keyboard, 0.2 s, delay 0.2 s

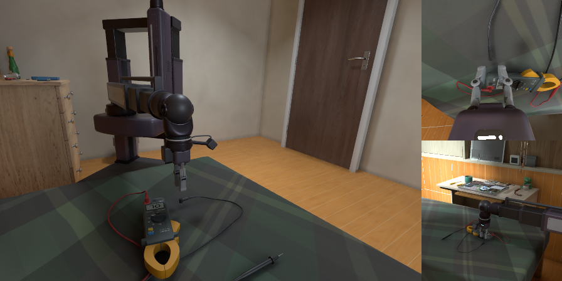R -74 265 495, 2 100 -4, 48 -5 -88, 22. Camera 330, 1 28 96, 100 -3 0

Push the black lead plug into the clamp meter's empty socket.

> f18
